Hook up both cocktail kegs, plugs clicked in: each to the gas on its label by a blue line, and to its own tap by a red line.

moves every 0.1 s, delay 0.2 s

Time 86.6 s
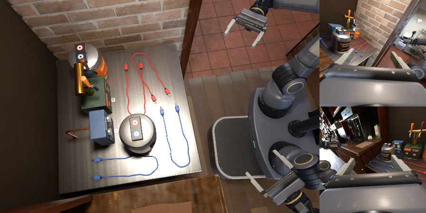C572 R577690383444511418418512557110e667650390 L586696265439511579573469561110e679647250

hold
R500497499 L500497500
R500491499e500491500 L500491500e500491500
R500483500e499482500 L501483499e499482499
R500476500e500477500 L501476499e500477500
R500472499e503479500 L500473500e503479502
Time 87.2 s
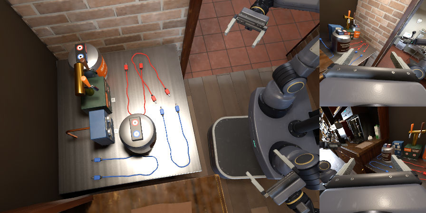C572 R577686383444511418418512557110e667647390 L586692265439511579573469561110e680643250

R501474499e503479499 L500474500e502479502
R501478500e501479500 L500478499e500479500
R500479500e500478500 L500479499e499478500
R500479500e499478500 L500479500e499478499
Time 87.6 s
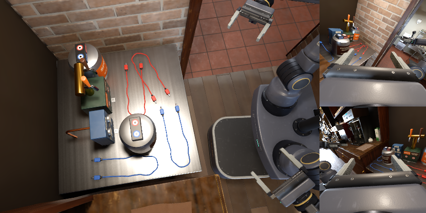C572 R577676383444511418418512557110e668640390 L586682265439511579573469561110e680637251

R500479499e499477500 L500479500e499478499
R500483499e497477500 L500483500e497477497
R500491499e496485500 L500492499e496484497
hold
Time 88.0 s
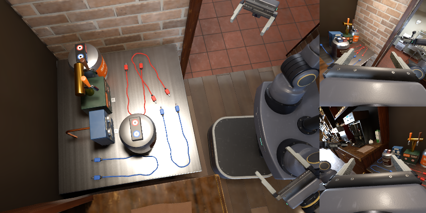C572 R577668383444511418418512557110e668631390 L586674265439511579573469561110e680627251

hold
L501499500
hold
hold
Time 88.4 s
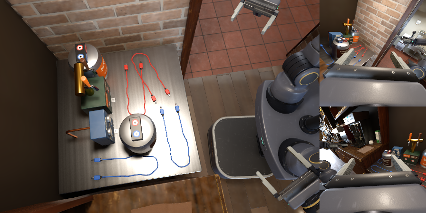C572 R577666383444511418418512556110e666627390 L586673265439511579573469561110e679623250

R496498497501501500500
R491495493502502499500
R490495492504505498500
R493496494507509496500
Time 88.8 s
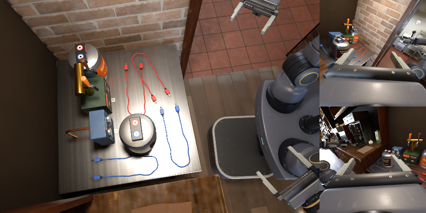C572 R575666382443512418419512558110e667627389 L586672265439511579573469561110e679623250

R495498496510512494500
R496498496510514493500
R496498496510514493500
R496497497510514492500
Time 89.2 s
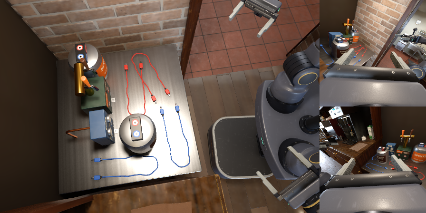C572 R573665380435524428428510569110e675629387 L586672265439511579573469561110e679623250

R496497497510514492500
R495497497509514492500
R495498497509514491500
R495498496508513489500
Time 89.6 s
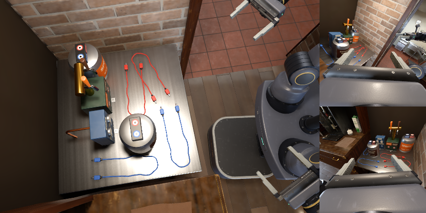C572 R571664379425541447445506583110e685631378 L586672265439511579573469561110e679623250

R495498496507513489500
R495497496507514489500
R496498497506514489500
R496498497505513488500
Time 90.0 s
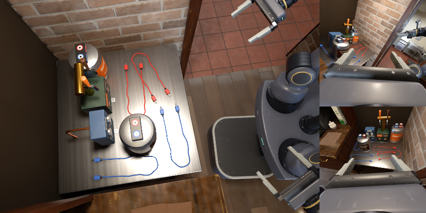C572 R569663377425559471466502594110e685629365 L586672265439511579573469561110e679623250

R495498497504512489500
R494497496503511490500
R492496494502507493500
R489495492
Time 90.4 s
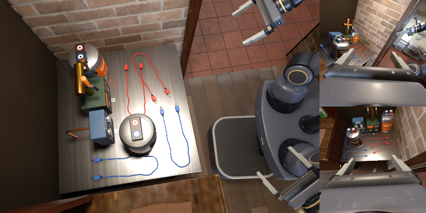C572 R567662376431571487482500598110e681626358 L586672265439511579573469561110e679623250

R491496493
R496498497
hold
hold
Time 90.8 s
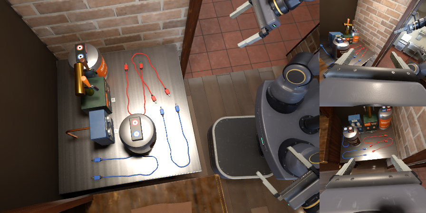C572 R563661373434574491486500599110e676624355 L586672265439511579573469561110e679623250

hold
B503498501
B511493502
B522487504
B532481506
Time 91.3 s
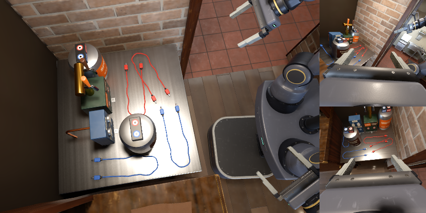C572 R563660373434574491486500599110e676624356 L586672265439511579573469561110e679623250

B541475508
B548471509
B552468510
B556466511
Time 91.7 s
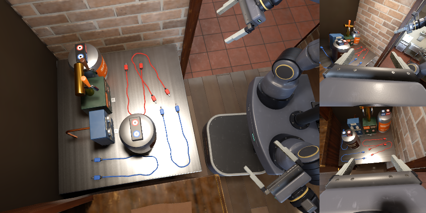C572 R549660378434574489484500599110e662624363 L574672270438511577572469562110e667623257

B557466511
B558465511
B554468510
B550470510
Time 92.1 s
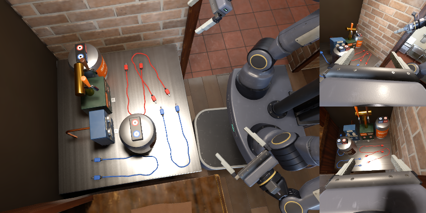C572 R523660387434574487481500598110e637624375 L551672280435511576570469564110e645623270

B544474509
B535479507
B526484505
B515490503
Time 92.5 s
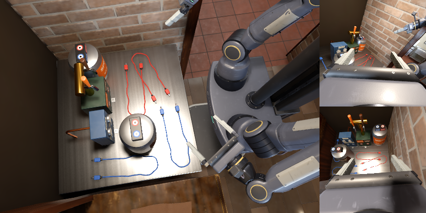C572 R498661395435574485478500598110e613624386 L529673289433511574568468566110e624623281

hold
hold
hold
hold
